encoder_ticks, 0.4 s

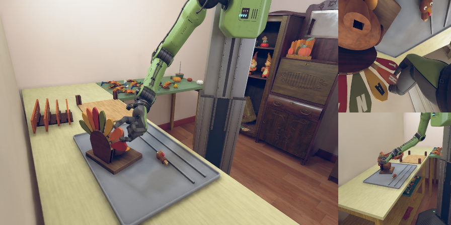R joints -16 33 81 3 -101, 474 -442 181, 87 -48 11, 39 54 -75, 17, tips 14 25 124, 15 68 125, 7 45 63, -10 43 56. Torso joints 902. Base. Camera 1039 -252 495, -93 -5 -37, -8 100 6
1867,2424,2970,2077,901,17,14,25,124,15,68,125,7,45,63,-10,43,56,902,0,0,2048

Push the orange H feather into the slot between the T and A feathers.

1867,2424,2964,2082,901,2,17,36,122,17,56,122,7,45,63,-10,43,56,902,0,0,2048
